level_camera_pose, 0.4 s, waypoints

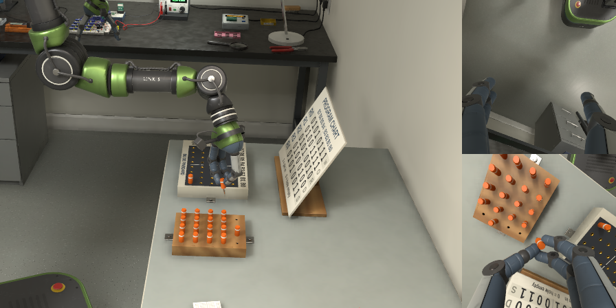R 26 780 1321, 0 100 0, -59 0 81, 0, tips 0 -7 142, 12 12 147, -12 0 141. L -453 756 2269, 0 100 0, -91 0 -41, 126, tips 0 75 145, 12 -74 147, -12 -74 147. Base. Camera 895, 2 47 88, 100 -5 0
R506695580500600500441500581000t500500500i500500500m500500500 L387689817500600500409500459126t500500500i500500500m500500500 B500500500

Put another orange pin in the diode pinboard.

R487698615500600500441500581000t500516492i500476488m500494496
